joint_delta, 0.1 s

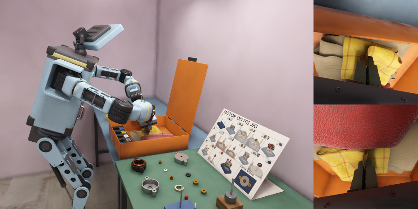R joints 88 37 -91 98 81 -51 -47, 490 -79 66, 9 47 -88, -96 -20 -21, 3. L joints 99 22 -104 103 61 -64 9, 469 21 70, 25 -17 -95, 96 19 22, 3. Torso joints 462. Base. Camera 291 -1415 642, 18 94 -28, 98 -17 5

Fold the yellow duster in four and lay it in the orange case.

R499501500501500499500499 L498499500500500500503497
